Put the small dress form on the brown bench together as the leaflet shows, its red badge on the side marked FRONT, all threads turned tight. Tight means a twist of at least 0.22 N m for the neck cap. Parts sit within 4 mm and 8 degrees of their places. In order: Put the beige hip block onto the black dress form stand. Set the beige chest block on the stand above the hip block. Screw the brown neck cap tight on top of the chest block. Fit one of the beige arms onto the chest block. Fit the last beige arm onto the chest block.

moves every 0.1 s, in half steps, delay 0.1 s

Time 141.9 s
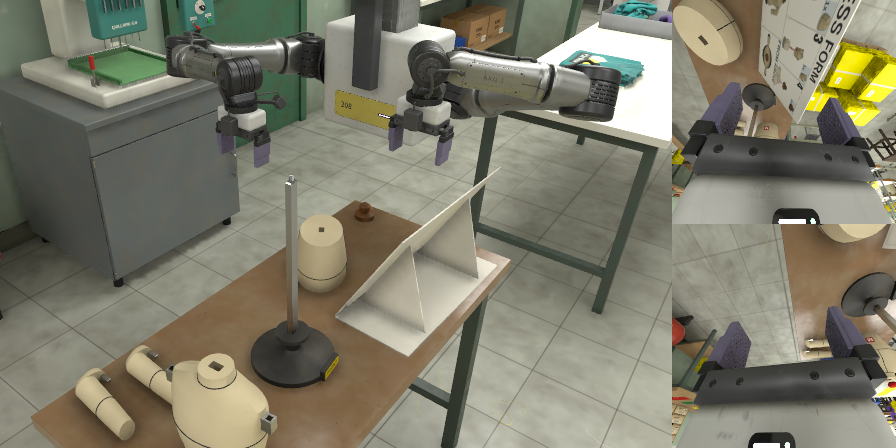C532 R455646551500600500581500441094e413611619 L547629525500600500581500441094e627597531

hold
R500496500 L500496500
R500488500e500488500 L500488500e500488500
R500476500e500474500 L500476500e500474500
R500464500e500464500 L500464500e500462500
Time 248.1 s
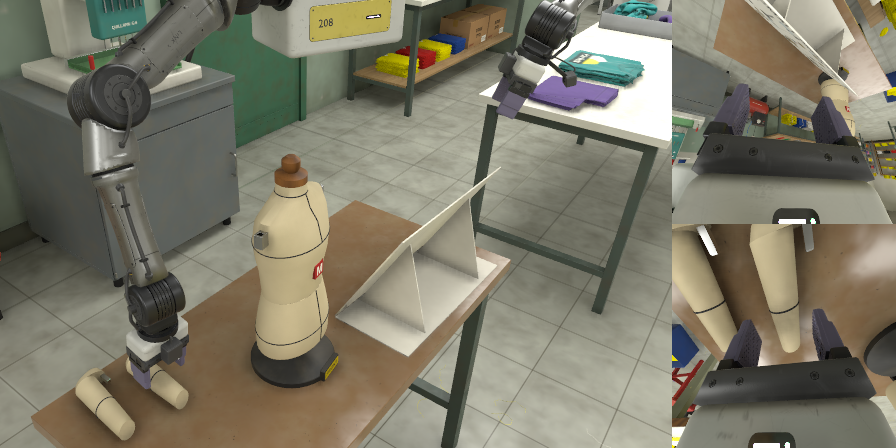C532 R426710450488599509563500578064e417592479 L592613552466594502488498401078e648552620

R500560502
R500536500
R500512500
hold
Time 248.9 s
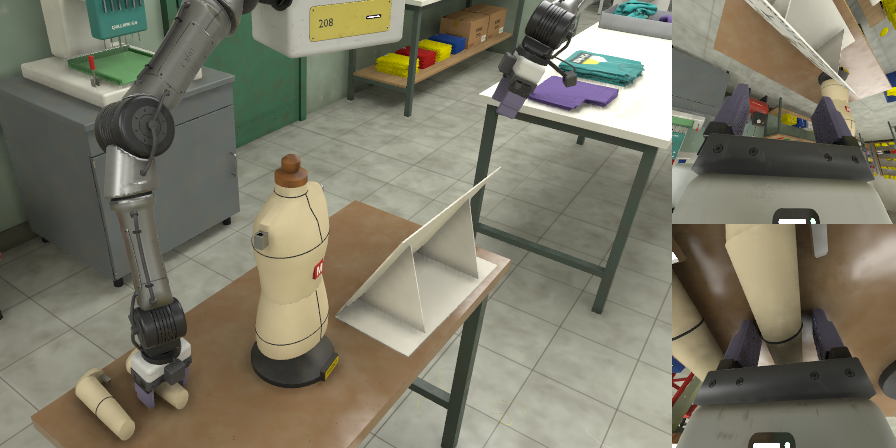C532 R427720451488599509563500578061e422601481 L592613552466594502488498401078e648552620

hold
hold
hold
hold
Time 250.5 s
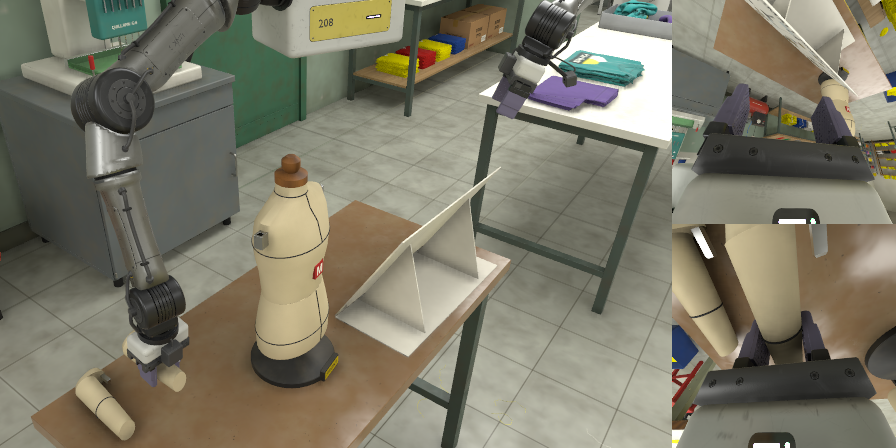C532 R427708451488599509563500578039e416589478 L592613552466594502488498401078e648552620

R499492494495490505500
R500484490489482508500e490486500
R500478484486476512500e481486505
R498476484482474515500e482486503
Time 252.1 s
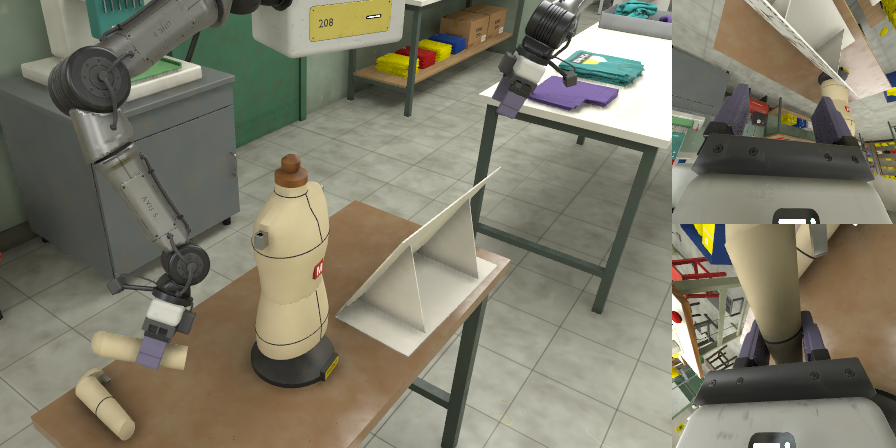C532 R426691440469579447486552585039e407582480 L592613552466594502488498401078e648552620

R508478497480472513500
R508478501480472513500
R509478503480472513500
R509478507482472513500
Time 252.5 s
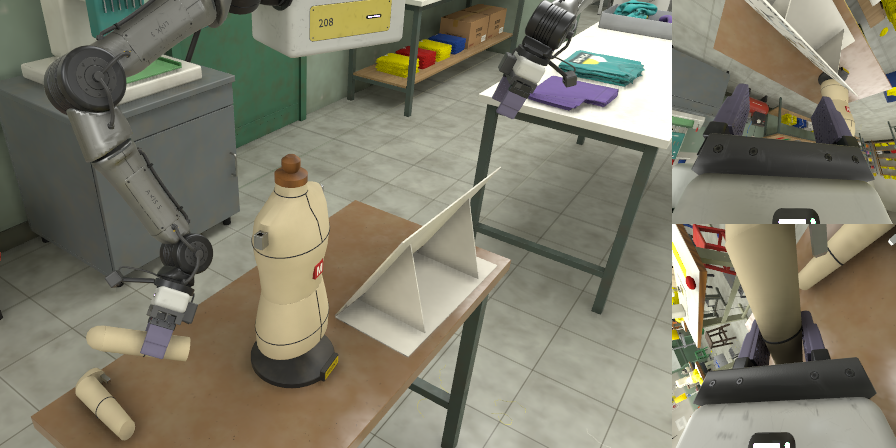C532 R428686440477565428461562568039e404582482 L592613552466594502488498401078e648552620

R512476510480472513500
R516476514480472513500e486506512
R519476517480470513500
R519476521480470513500
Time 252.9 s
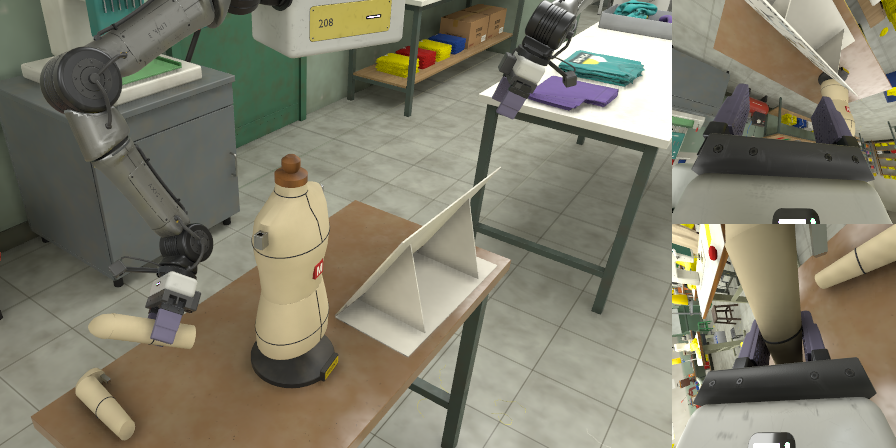C532 R432680443488552415442565548039e402583484 L592613552466594502488498401078e648552620

R524476525480472513500
R527476528479472511500
R529474534479472511500e492510511
R530474538477472511500e490512514
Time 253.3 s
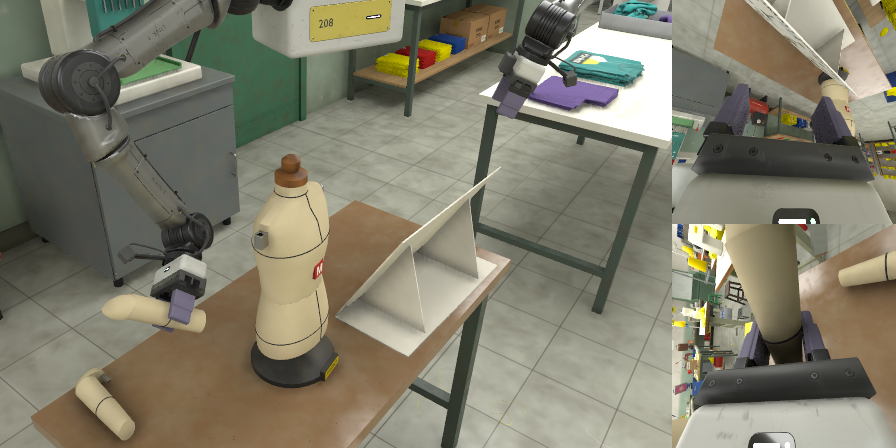C532 R436676448501539408429565527039e401584485 L592613552466594502488498401078e648552620

R535474541477472511500
R539472545479470509500
R542472550479470509500
R543472558477470510500e498516510
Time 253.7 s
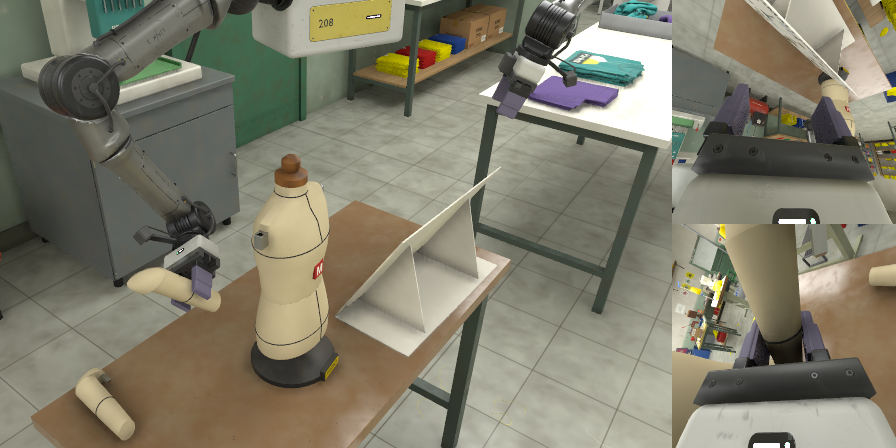C532 R445669459522523405420560497039e400586488 L592613552466594502488498401078e648552620

R548474564477472510500e500520510
R551474567479472507500e500522512
R555472571479470507500e500522512
R556472575477470508500
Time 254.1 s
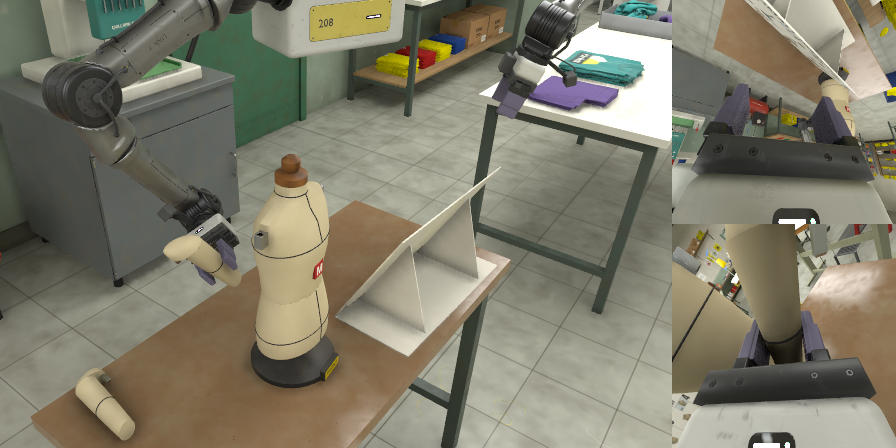C532 R457663474541510409420552470039e399591490 L592613552466594502488498401078e648552620

R558472578477470508500e505526509
R561472580479470507500e504526514
R561470582479470507500
R561472582477470508500
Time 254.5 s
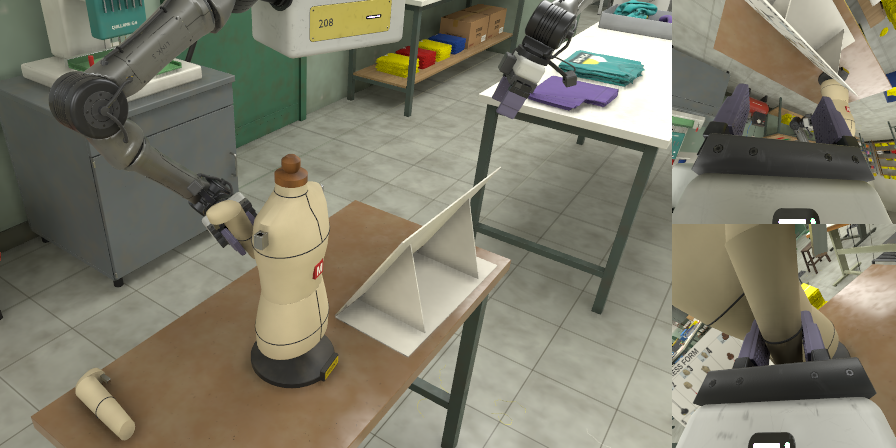C532 R469656492560499420427541445039e401596492 L592613552466594502488498401078e648552620

R561472580477470508500
R561472582479470507500e526526496
R563470584479470507500
R567470581479470505500
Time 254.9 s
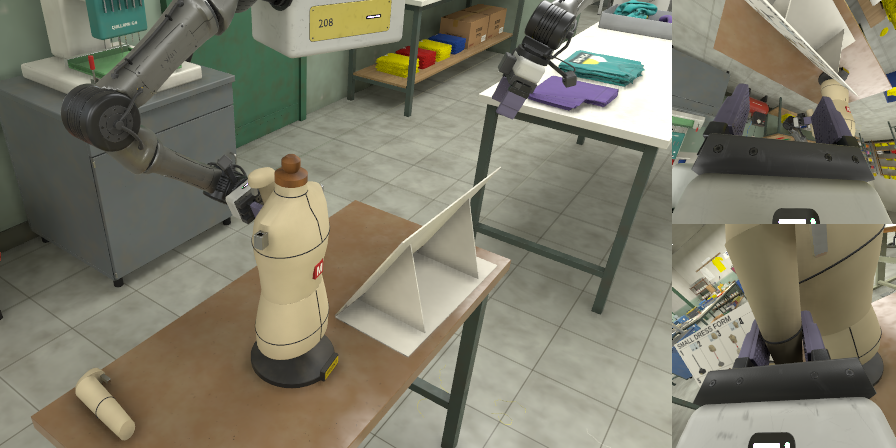C532 R483650510576490436440526425039e406602492 L592613552466594502488498401078e648552620

R574470572479470505500
R580472551479472507500e542518484
R581480498487482506500e542502471
R573490449494490503500e536486468
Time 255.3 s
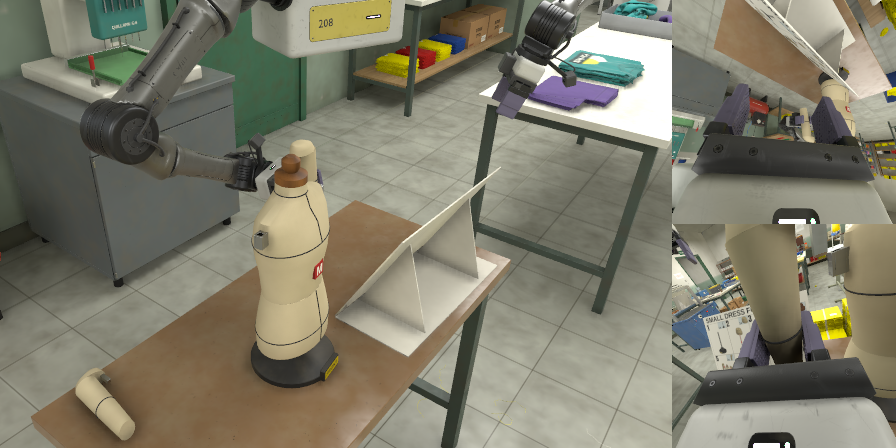C532 R499644519587486453454512412039e414606489 L592613552466594502488498401078e648552620

R549498436e520482475
R526504447e509484482
R504510461e500486490
R493510469
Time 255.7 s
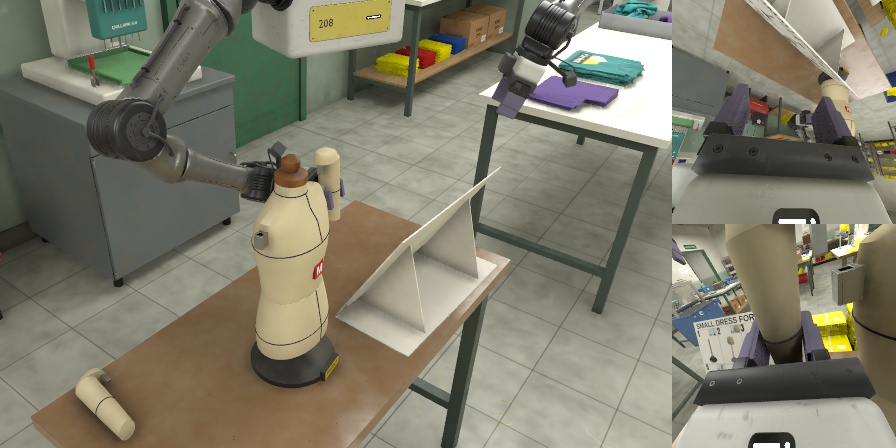C532 R507645508588486454456511411039e417603485 L592613552466594502488498401078e648552620

R493508481
R497502492
hold
R500500500
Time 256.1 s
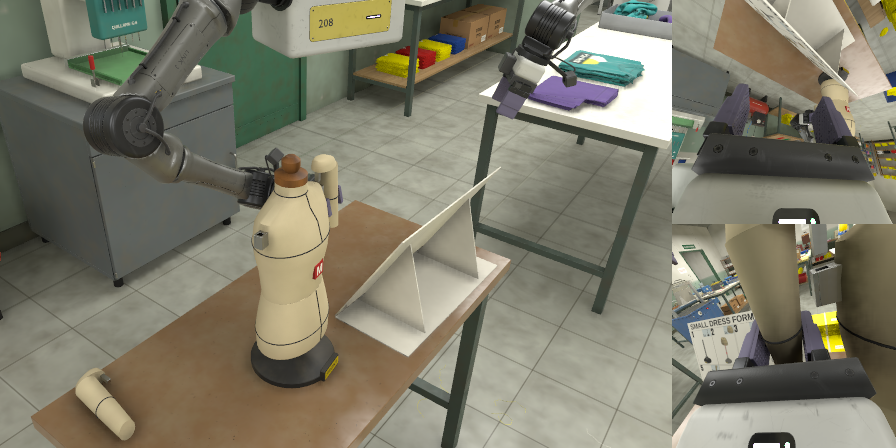C532 R506646505588486454456511411039e416601485 L592613552466594502488498401078e648552620

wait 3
R500502498500502500500
R502504498
R502506498498502500500
R501506496498502498500
